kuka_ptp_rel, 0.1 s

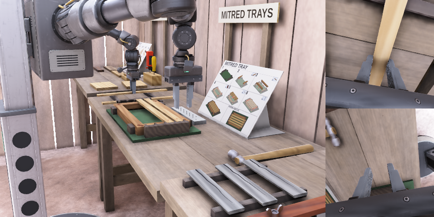R joints 125 72 -125 136 -82 6 -109, 345 -430 187, 0 0 -100, -99 16 0, 32. L joints 95 47 -123 83 -61 6 -60, 541 443 47, 0 1 -100, 11 99 1, 29. Torso joints 710. Base. Camera -176 -1259 434, 46 85 -26, 88 -47 0

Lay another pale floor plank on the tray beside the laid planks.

R: PTP_REL {A1 -0.04, A2 -0.05, A3 -0.01, A4 -0.09, A5 0.03, A6 0.00, A7 -0.05}
L: PTP_REL {A1 1.25, A2 0.10, A3 1.38, A4 3.04, A5 -2.02, A6 -0.56, A7 5.19}
L: GRIP(17.7)
